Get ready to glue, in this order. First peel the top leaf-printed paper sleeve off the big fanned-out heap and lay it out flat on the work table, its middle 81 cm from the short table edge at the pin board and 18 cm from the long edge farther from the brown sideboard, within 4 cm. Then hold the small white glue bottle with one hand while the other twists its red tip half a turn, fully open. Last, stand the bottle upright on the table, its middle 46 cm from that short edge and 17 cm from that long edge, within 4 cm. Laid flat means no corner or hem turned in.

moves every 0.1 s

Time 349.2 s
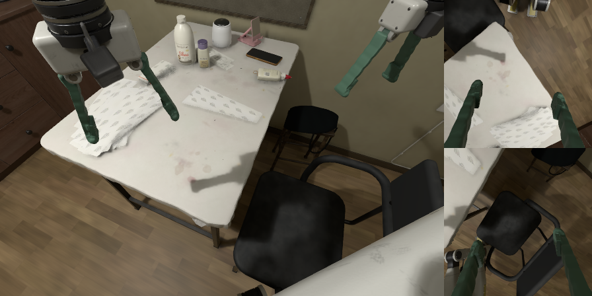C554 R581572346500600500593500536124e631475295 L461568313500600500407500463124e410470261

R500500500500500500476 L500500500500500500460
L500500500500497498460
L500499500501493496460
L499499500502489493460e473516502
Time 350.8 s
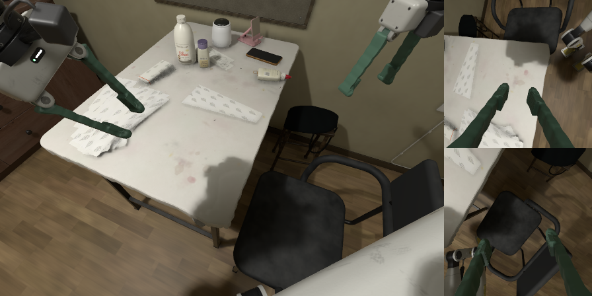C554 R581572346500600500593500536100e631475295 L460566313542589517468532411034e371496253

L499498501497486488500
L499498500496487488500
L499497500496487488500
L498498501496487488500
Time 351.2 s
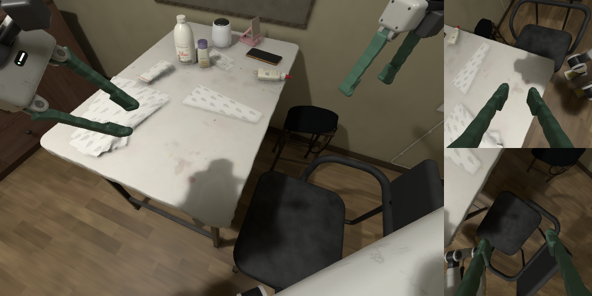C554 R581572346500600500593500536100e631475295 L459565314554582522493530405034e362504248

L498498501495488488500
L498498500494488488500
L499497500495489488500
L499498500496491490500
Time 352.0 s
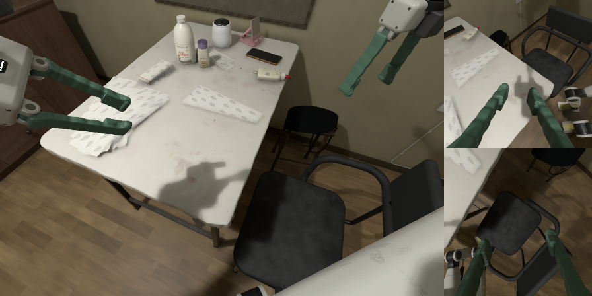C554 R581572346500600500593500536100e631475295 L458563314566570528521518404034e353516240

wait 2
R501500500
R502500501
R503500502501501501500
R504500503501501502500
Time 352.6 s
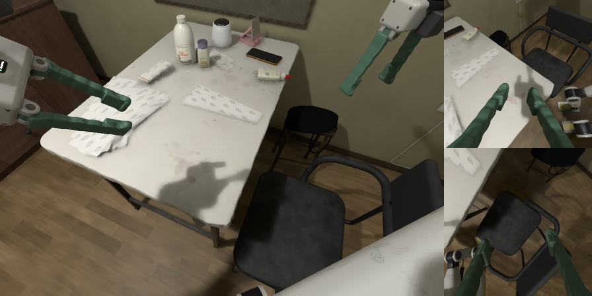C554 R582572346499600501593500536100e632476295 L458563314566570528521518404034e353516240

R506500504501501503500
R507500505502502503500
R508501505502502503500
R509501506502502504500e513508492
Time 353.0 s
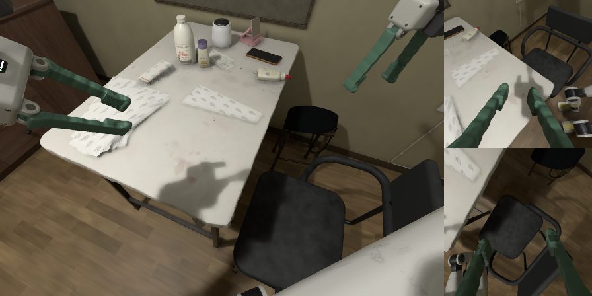C554 R585572348495600503594504534100e637480293 L458563314566570528521518404034e353516240

R509501507503503505500e514510491
R510502507503503505500e516513491
R510504508503502505500e517516492
R510505509503502506500e518519492
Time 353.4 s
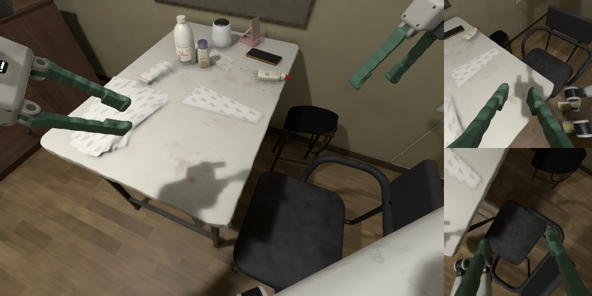C554 R589574352487599508595510530100e644485289 L458564314566570528521518404034e353516240

R510507509503503506500e519522491
R509508508503503506500e518524492
R508509509503502507500e517526493
R506511510503502507500e516527494
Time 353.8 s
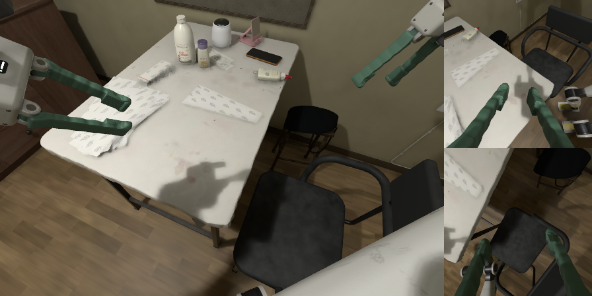C554 R593577356477597513594519527100e652496285 L458564314566570528521518404034e353516240

R503513510503501507500e515530496
R501515510503501508500e514534497
R498516510503500508500
R494517511504500508500
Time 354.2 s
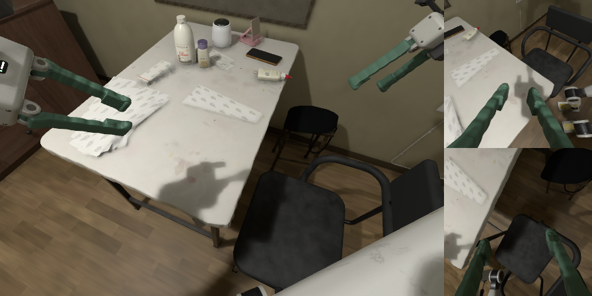C554 R593583360466592517592529528100e658510284 L458564314566570528521518404034e353516240

R489518512503499507500e507539505
R485518512503498507500e503538508
R481519512503497507500e501537509
R475518513503497508500e497537512
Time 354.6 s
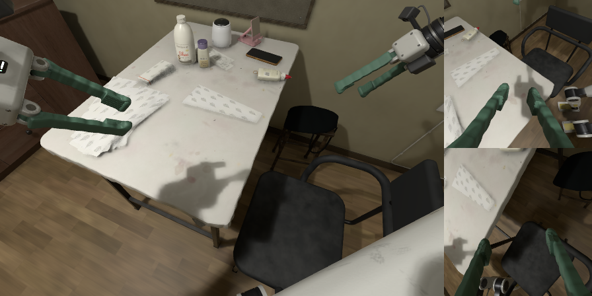C554 R587591365455587520587538532100e660527287 L458564314566570528521518404034e353516240

R471518513503496507500e494537515
R467516513504495506500e491535516
R462513514504494506500e487532520
R459513512503493506500e484530521
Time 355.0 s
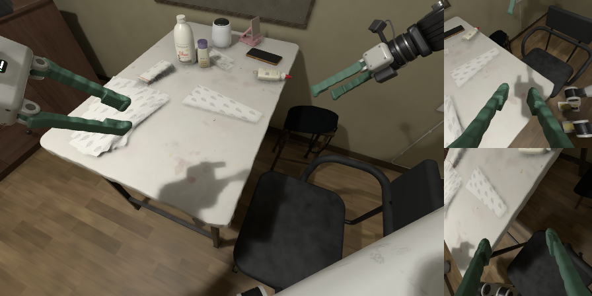C554 R575597370446582521581544539100e655543295 L458563314566570528521518404034e353516240

R455510512504492505500e481526523
R452508510505492504500e478524525
R449505509505491503500e475521526
R447504508506490503500e473518527
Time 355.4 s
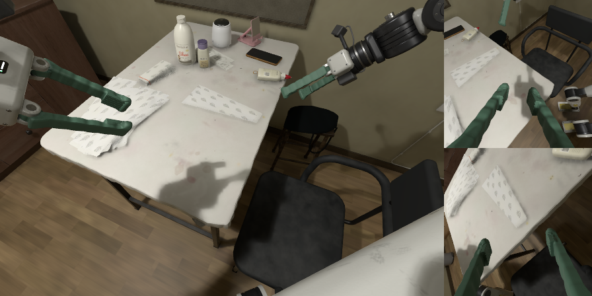C554 R552602376437576517571547553100e645554306 L458564314566570528521518404034e353516240

R445503507507491502500e471515527
R444501504507491501500e470512526
R444498502507490501500e468507526
R445497500507490501500e467506524
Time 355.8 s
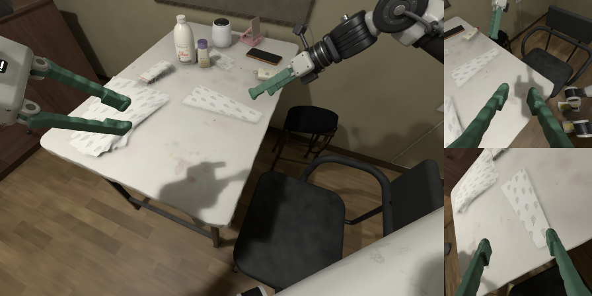C554 R527603378433573515560542568100e632559318 L458563314566570528521518404034e353516240

R447495499507491500500e467504523
R449494497508491499500e467501522
R450493496508491499500e467498520
R453492495508491499500e468495518
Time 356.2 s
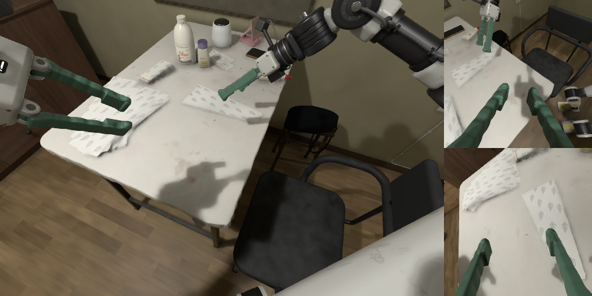C554 R504600377432572513550533580100e617560328 L458564314566570528521518404034e353516240

R456492494508491499500e469494517
R459491494508491499500e470493515
R461491493508492498500e471492513
R464491493508493498500e472489512
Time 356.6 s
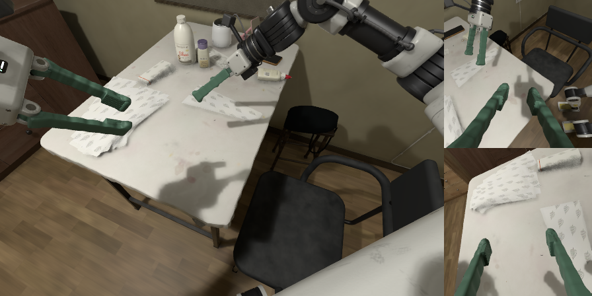C554 R486596375432572513539521589100e603557335 L458564314566570528521518404034e353516240

R468493493508494498500e475491510
R472492493507494498500e477491508
R475493493507494498500e479491507
R478493493506495498500e481490506
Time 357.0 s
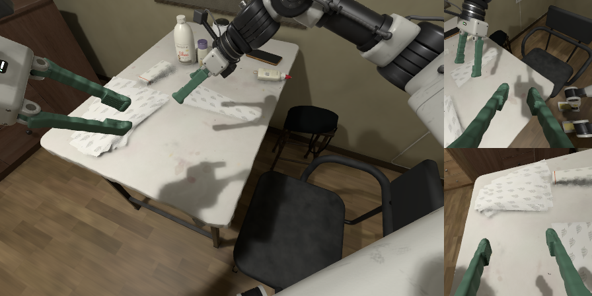C554 R474593372433573514532511594100e592552339 L458564314566570528521518404034e353516240

R480495494505496499500e484493504
R483495495505497499500e486493503
R487496496504497499500e489494503
R490497497503498499500
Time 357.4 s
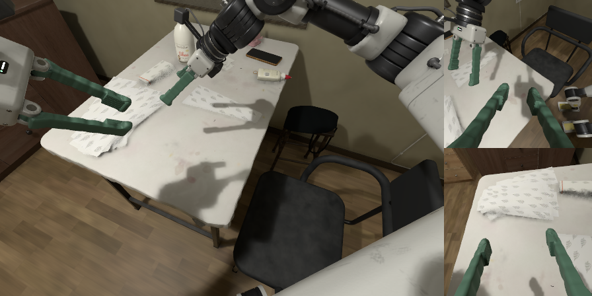C554 R465591369434573516526502597100e586549341 L458564314566570528521518404034e353516240

R493498497502498499500
R495498498
hold
hold
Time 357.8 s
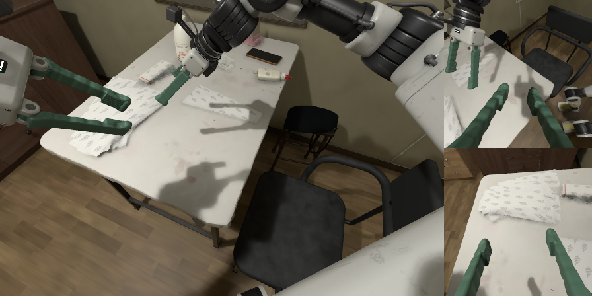C554 R463590369434573516524500597100e584548342 L458563314566570528521518404034e353516240

hold
R500503500e500507499 L500503500e499506500
R500510500e496522499 L500510500e499523506
R500519500e494536500 L500518501e499539510
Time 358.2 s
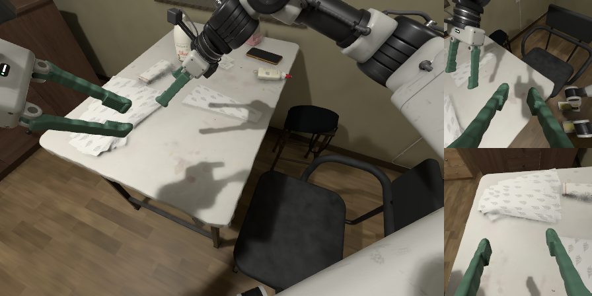C554 R463591368434573516524500597100e583550341 L458564314566570528521518404034e353519241

R500526501e494542500 L500525502499500499500e499547512
R499526501e494539501 L500526501e499544511
R499524500e494536501 L500524500e500540510
R500520500e495531502 L500520499e500535509
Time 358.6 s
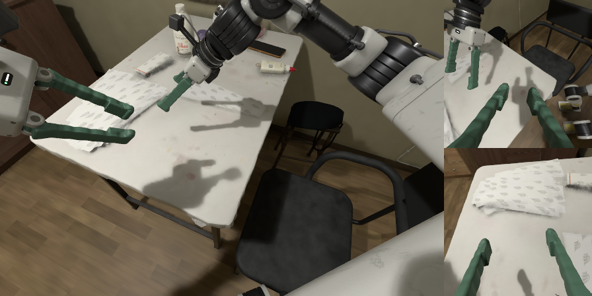C554 R464593365434573516524500597100e581558338 L459566311566570527521517404034e354528242

R500518500e496528503 L500518500e500532509
R500519500e495529503 L500520500e501534510
R500518500e495530503 L500519500e501535511
R500512500e494526505 L501512500e502531512
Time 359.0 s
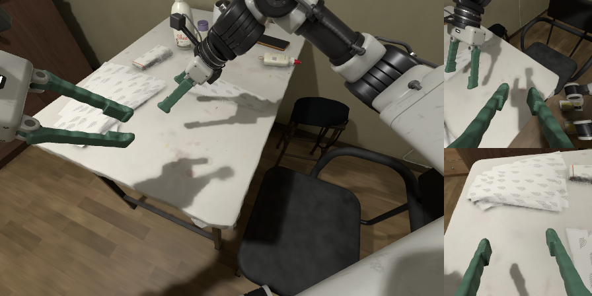C554 R465591363434573516524500597100e581562337 L460564308566570527521517404034e355535244

Re494516504 L501504499501500501500e503521510
R500498500 Le502508505
hold
R500501499500500500500
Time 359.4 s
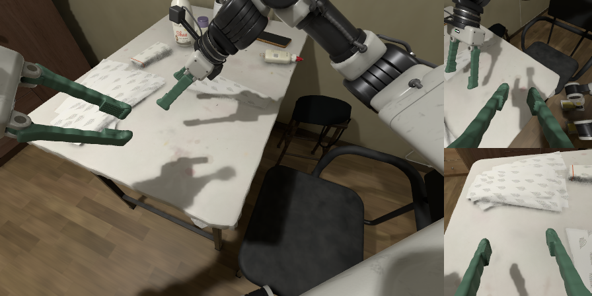C554 R465588362434573516524500597100e579562337 L461561307566570528521519404034e356536246

hold
R499502501
R488503502e494493502
R474505505e487485505
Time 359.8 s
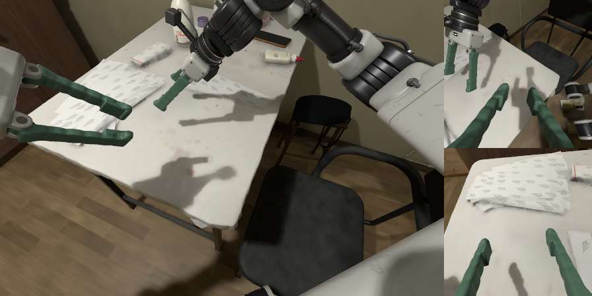C554 R463589362434573516524500597100e578561337 L461562307566570528521519404034e356536245

R466507508e479483505
R463508509e472490503
R462508509e467495500
R462508509
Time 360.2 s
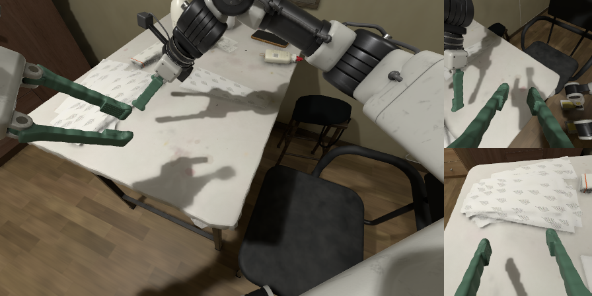C554 R445593366434573516524501597100e566556339 L461562307566570528521518404034e356536245

R461507509
R461507509
R461508509
R461508509
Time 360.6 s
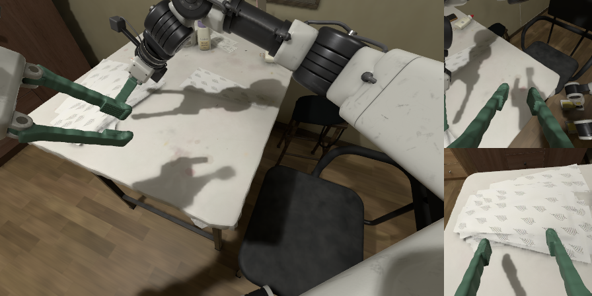C554 R429596370434573516524501597100e550553337 L461562307566570528521519404034e356536245

R462507509
R462507508
R467507507
R474505506
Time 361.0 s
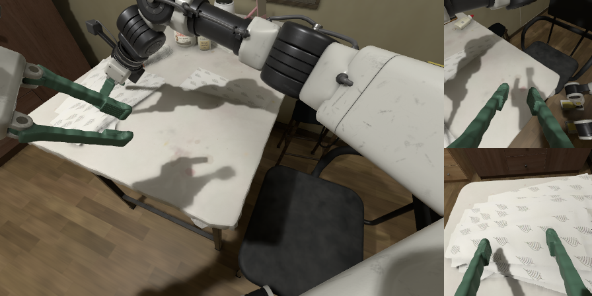C554 R415599374434573516524501597100e533549331 L461562307566570528521519404034e357536245

R485503504
R494501501
hold
hold
hold
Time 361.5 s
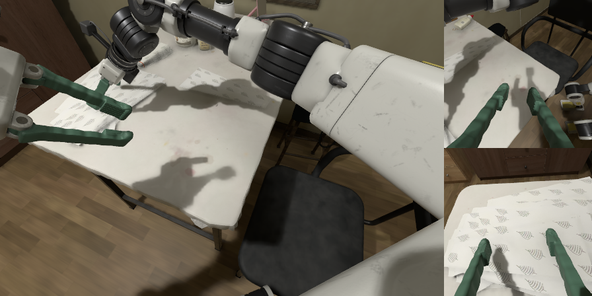C554 R411599375434573516524500597100e528548329 L461562307566570528521519404034e356536245

R499502501
R498504502501499500500
R497505501
R498505501
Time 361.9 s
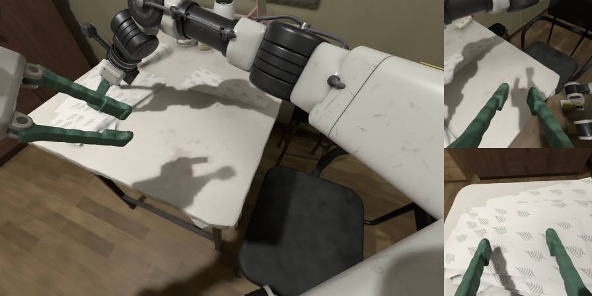C554 R410601375434573516523499597100e527548329 L461562307566570528521519404034e356536245

R499505501
R499504500
R499504500
R500505500
